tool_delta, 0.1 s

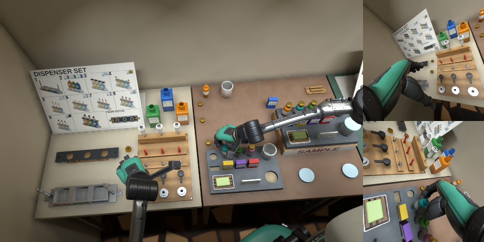R 115 963 428, 10 99 -10, -74 14 66, 21, tips 15 28 124, 23 62 125, 7 66 125, -10 43 56, -22 42 51. L -174 815 271, -1 100 0, 53 1 -85, 96, tips 15 12 123, 21 -106 124, 4 -106 125, -13 -107 122, -28 -104 102. Base. Camera 1056, -5 87 50, 100 6 0

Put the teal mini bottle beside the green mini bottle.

R499501506498500500485t501511497i499495499m500494498r500500500l500500500 L500500500
